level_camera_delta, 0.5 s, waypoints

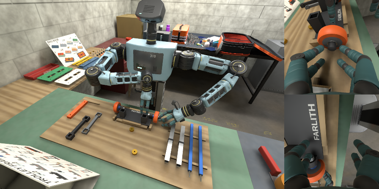R 47 593 680, 5 100 -7, 32 5 95, 99, tips 19 -58 131, 19 58 131, -19 58 131, -19 -58 131. L 141 612 584, -82 57 7, 27 26 93, 33, tips 18 25 131, 19 -25 131, -19 -24 131, -19 21 130. Base. Camera 652, 1 58 81, 100 -3 0

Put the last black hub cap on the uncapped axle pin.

R501500500501499500501t500500500i500500500m500500500r500501500 L517453447516502516566t500533500i500467500m500466500r500546499 B500500500
